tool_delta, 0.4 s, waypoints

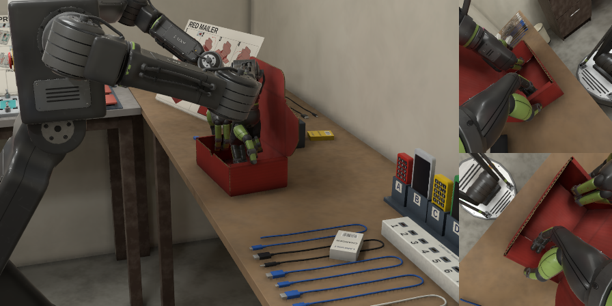R 42 611 1549, 25 70 -67, -25 71 65, 38, tips 15 10 124, 23 63 123, 6 63 121, -10 41 59, -21 40 54. L -34 628 1732, -1 100 1, -33 -1 94, 3, tips 15 -37 123, 22 -56 123, 5 -55 121, -10 -43 56, -22 -42 51. Base. Camera 1471, 0 35 94, 100 1 0

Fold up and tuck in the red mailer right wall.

R501508497499500500493t501514499i501509502m500509504r500501497l500501498 L501499504501500500497t501466482i499513494m500516491r500500500l500500501 B500500500
